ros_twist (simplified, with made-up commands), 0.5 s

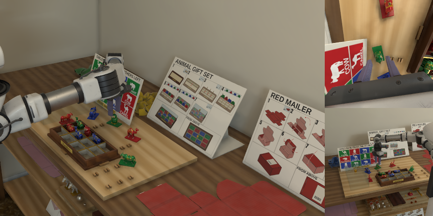R 815 238 82, 0 0 -100, -94 -33 0, 39. Base. Camera -77 -1132 913, 58 68 -44, 78 -62 5

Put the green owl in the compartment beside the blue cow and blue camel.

twist: {linear: {x: -0.001, y: 0.001, z: -0.043}, angular: {x: 0.00, y: 0.00, z: -0.01}}
gripper: {position: 0.039}
cmd_vel: {linear: {x: 0.000, y: 0.000}, angular: {z: 0.000}}
